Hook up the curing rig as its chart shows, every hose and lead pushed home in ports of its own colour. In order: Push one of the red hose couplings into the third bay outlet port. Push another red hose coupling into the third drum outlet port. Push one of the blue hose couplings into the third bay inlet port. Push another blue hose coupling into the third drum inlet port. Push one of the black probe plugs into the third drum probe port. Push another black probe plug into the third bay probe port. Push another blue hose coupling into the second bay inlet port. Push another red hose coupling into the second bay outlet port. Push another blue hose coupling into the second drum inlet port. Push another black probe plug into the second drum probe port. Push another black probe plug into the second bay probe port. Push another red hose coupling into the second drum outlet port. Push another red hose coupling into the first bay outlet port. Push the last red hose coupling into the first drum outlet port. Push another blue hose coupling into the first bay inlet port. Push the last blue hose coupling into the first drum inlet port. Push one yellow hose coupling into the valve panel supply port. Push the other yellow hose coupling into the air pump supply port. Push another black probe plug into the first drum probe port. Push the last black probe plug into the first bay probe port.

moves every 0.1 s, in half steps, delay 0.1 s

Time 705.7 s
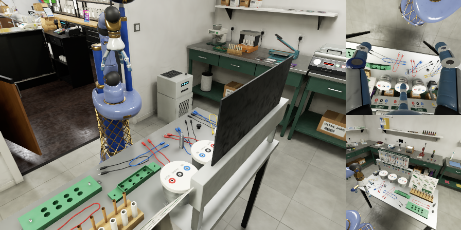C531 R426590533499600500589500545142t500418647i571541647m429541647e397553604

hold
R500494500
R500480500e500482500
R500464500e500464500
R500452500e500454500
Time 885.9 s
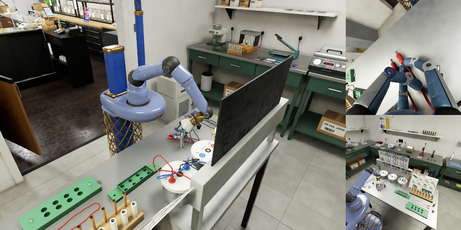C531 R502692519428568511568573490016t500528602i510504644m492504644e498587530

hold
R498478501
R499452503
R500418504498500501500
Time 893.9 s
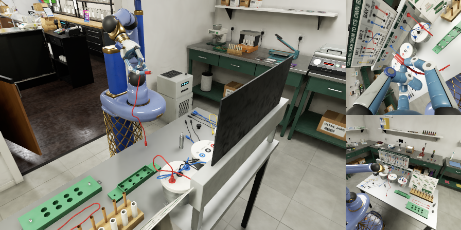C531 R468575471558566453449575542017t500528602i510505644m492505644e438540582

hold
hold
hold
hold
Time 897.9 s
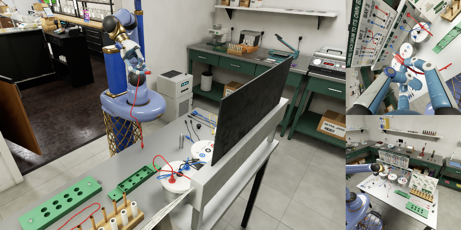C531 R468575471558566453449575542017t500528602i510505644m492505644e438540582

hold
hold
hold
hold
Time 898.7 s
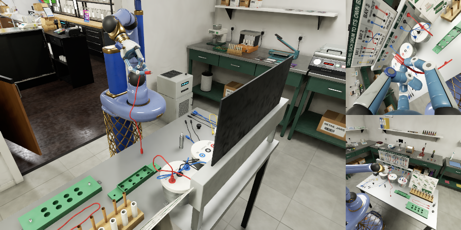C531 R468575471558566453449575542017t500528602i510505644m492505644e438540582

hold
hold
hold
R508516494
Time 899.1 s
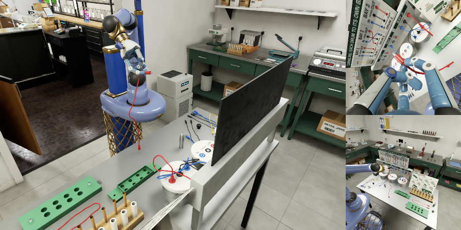C531 R468575471558566453449575542017t500528602i510505644m492505644e438540582

R519536484
R537562472499502503500
R551578463498502505500
R560586460497504511500
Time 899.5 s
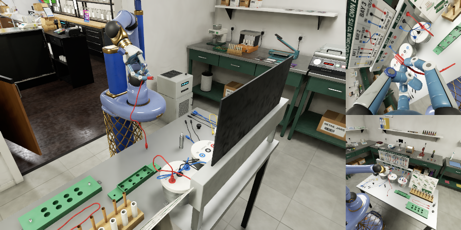C531 R472582468558567453448575542017t500528602i510505644m492505644e439540580

R567586459496504513500
R575582461494504514500
R577580462492504515500
R581578465491506518500
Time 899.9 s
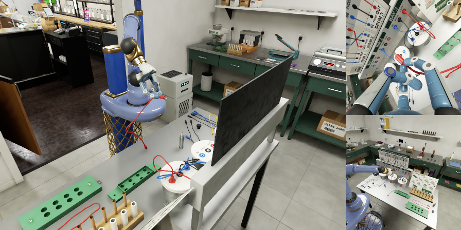C531 R485600460551570450443571541017t500528602i510505644m492505644e444541571

R582578467492506520500
R585576468492506520500
R587574468491506518500
R590572469490506519500
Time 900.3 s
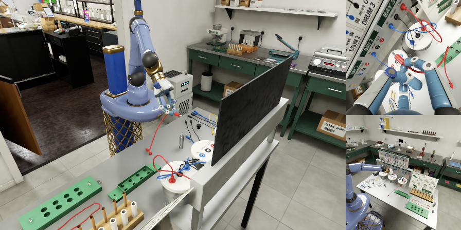C531 R503618452538574445434564540017t500528602i510505644m492505644e458545558

R590572469491504518500
R592570468491504518500
R592566464493506517500
R595560462492504515500
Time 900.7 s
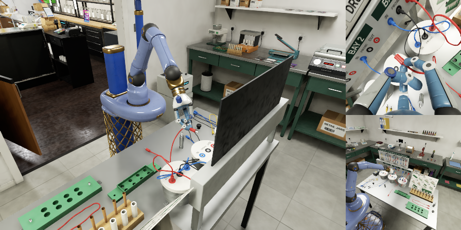C531 R521633445526575440427556538017t500528602i510505644m492505644e479555551

R593554459493504513500
R583540455495502507500
R570528457496502505500
R549514468
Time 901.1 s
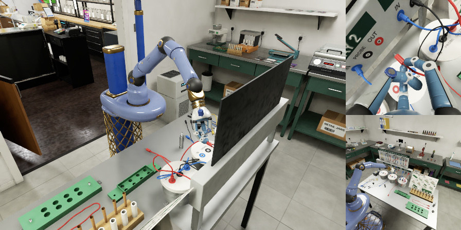C531 R539643436519575437423551538017t500528602i510505644m492505644e496571544

R528504481
R512498489
R506500495
hold
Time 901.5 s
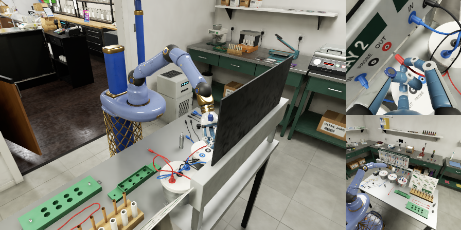C531 R544644432518575436423551538017t500528602i510505644m492505644e499575542

R502500499
hold
hold
hold
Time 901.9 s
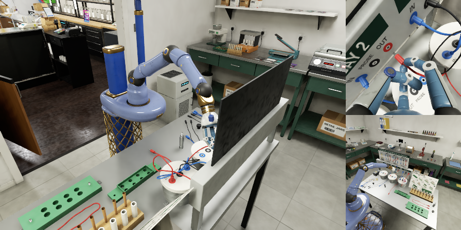C531 R545644431518575436423552538017t500528602i510505644m492505644e499575542

R500498500
hold
hold
R504494491495498496500
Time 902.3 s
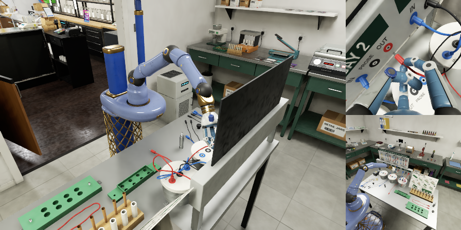C531 R545644431518575436423552538017t500528602i510505644m492505644e499575542

R510490484492496493500
R511494486495496494500
R509500491
R506504495499500498500
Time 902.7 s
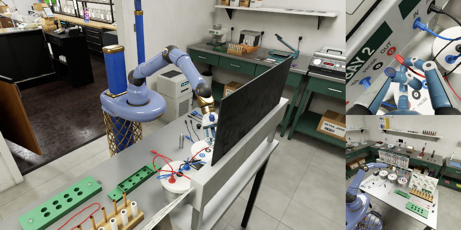C531 R547643429522572434424556535017t500528602i510505644m492505644e498576540

R506504495
R506502495
R506502495
R504500495
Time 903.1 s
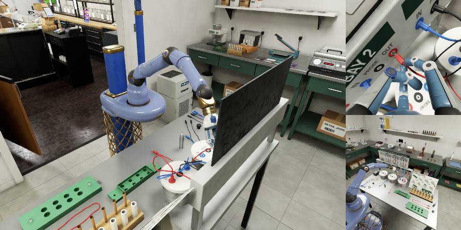C531 R548644428523571434425556535017t500528602i510505644m492505644e499577540

R504498495
hold
hold
R502500499
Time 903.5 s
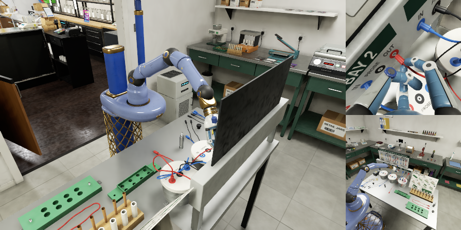C531 R549644427522571434425556535017t500528602i510505644m492506644e499578539

hold
hold
R502500499494494492500
R503498496485490483500
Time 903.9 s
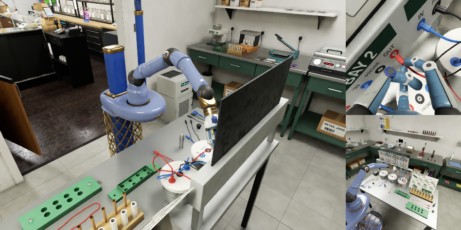C531 R549644427523571433425556534017t500528602i510505644m492506644e498577539

R501498497480488479500
R503500496480488479500
R504500495481486481500
R507498492481488481500
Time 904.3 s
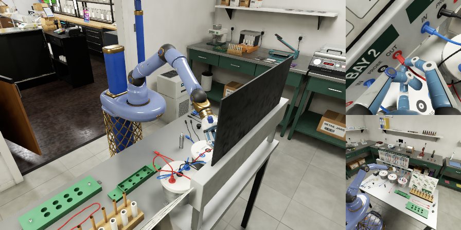C531 R549644426538558427431570520018t500528602i510506644m492507644e488571535

R511494490488492486500
R517494489t500500499
R519492488i491495495m509494495
R519492485t500500501i491493495m509492495
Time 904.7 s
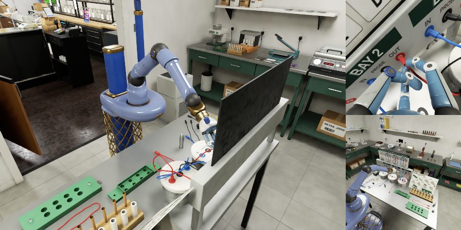C531 R550643426545550426436576512021t500529602i510509645m492512644e483570531

Rt500500501i491493495m509492495
R513496486
R507500492t500499498
R499504498
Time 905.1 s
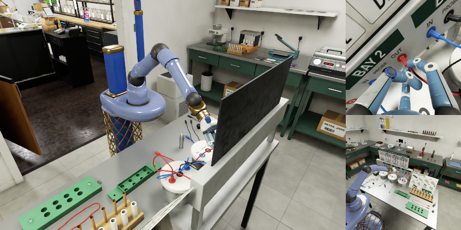C531 R551642426545550426436576513024t500528602i509512645m491515645e484570531

R494506501497498499500
R493504504t500500499
R495502503i491496496m509495496
Rt500500501i491498496m510498496
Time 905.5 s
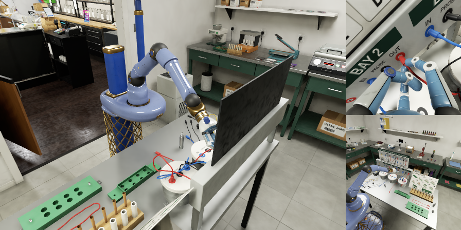C531 R550643427546549426436576511018t500528600i510506645m491508644e482569530

hold
Rt500500502m512498494
hold
R504500495
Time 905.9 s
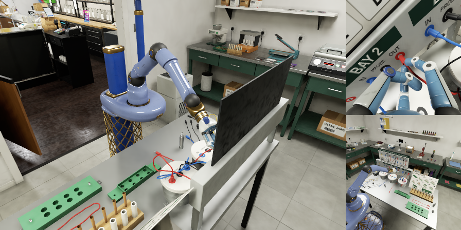C531 R550643427546549426436576511018t500528602i510506645m492509645e481569530

R510502493
R516500492
R520500490t500500497
R521498489t500500498i490496495m511495494
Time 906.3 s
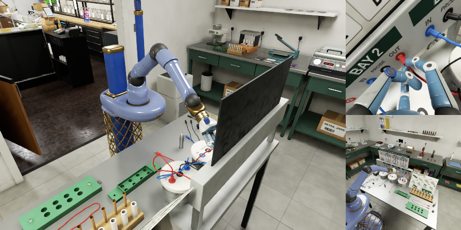C531 R550643426545550426436576512020t500528602i510508645m492511644e482570530

R518496486i490494495m510493494
R513494486t500500501
R509490486i491495495m511494494
R509490486t500500502i491494496
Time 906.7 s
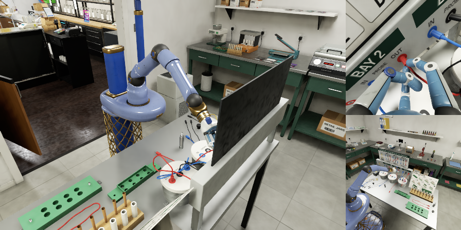C531 R552643425545550426436576512023t500528601i510511645m492514644e484571531

R510488488
R509488491
R511488490
R512492492
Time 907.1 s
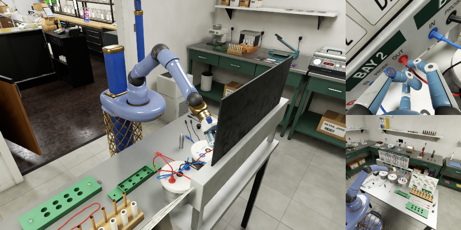C531 R552642425545551426436576512026t500528602i509514645m491517645e484571531

R512498492
R504504495
R494508501
R488508504
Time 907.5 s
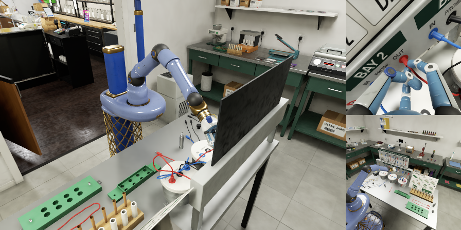C531 R552642425545550426436576512024t500528602i509512646m491515645e483571531

R486506507
R488502508i491497496m512496494
Ri491499496m512499494
Rm511499494
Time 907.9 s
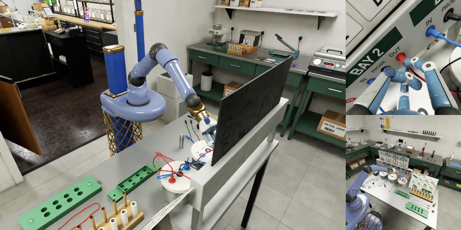C531 R550643427546549426436576511017t500528602i508506645m493509644e481569530

Rt500500498i490500496m512499494
Rt500500497i506503499m496503499
Ri507504499m493504499
Ri507504499m493504499
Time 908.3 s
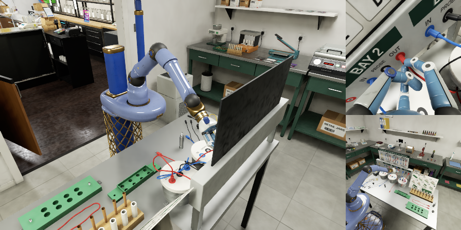C531 R550643427546549426436576511019t500528600i510506644m491509643e481569530

Rt500500501i507504501m492504501
Ri502501502m497500502
Rt500500502m499497503
R500500500t500500502i499498502
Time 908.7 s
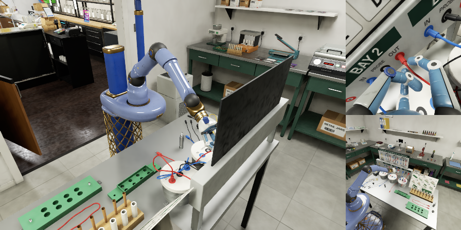C531 R549643427546549426436576511029t500528600i517510644m484513644e481569530

Rm501497501
Ri499499501m501498501
hold
hold
R491494518
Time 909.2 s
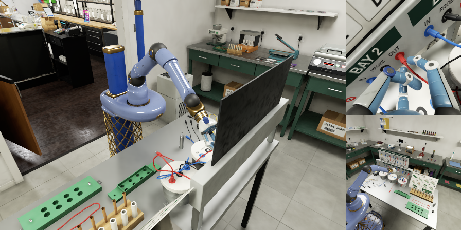C531 R549643427546549426436576511026t500528602i515509647m485509647e481569530

R482488539499498503500
R473488561499490521500
R472494573501482540500
R476502575501472554500
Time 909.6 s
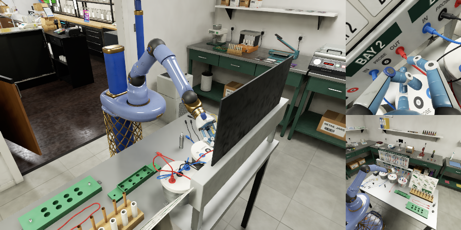C531 R545642436545553428429570508026t500528602i515509647m485509647e479562539

R480508571502466560500
R483514563505462563500
R487516558507458562500
R487516554506454560500e496494509
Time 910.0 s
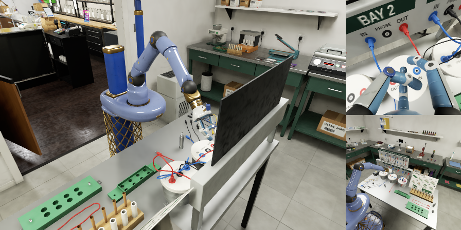C531 R542644450536571439408536488026t500528602i515509647m485509647e482557549

R487516549508450559500e489496497
R488516547511448555500e492502488
R492516545514444553500e499506485
R492518545517442550500e501512479
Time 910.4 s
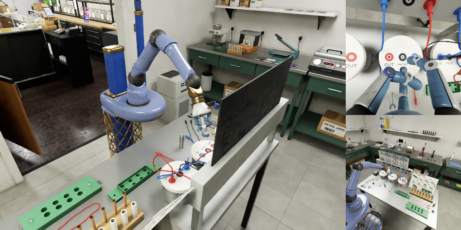C531 R539648461523586455411501455026t500528602i515509647m485509647e480557548

R492520542519442546500
R492522542522440543500
R492522542523438540500
R492522542526436536500
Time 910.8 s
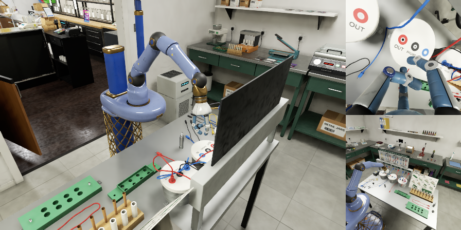C531 R537652471509596474440485422026t500528602i515509647m485509647e482561543

R492522542528436533500
R492526542533434528500
R495528543533434526500
R493528544535436520500
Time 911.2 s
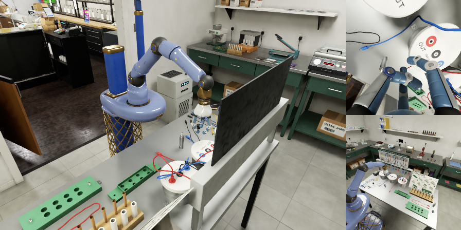C531 R535656479497600492478492403026t500528602i515509647m485509647e483565538

R493530547538436517500
R493534547540438513500
R493538548542440512500
R491544552542442508500
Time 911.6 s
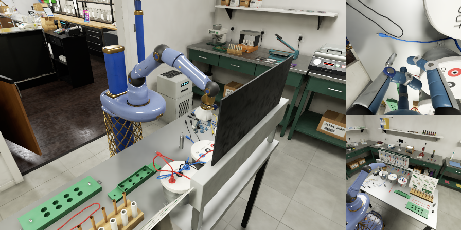C531 R534662489483598514523517404026t500528602i515509647m485509647e487573531

R489548553540446504500
R489552548535458502500
R491552543525470501500
R493542530513484500500
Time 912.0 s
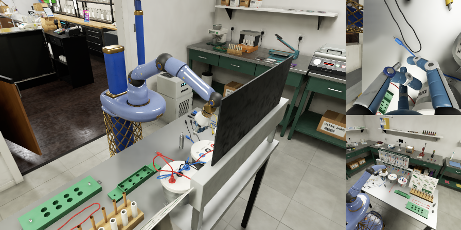C531 R531674501470590533556544430026t500528602i515509647m485509647e491584525

R495528516
R498516505
R499508503
hold
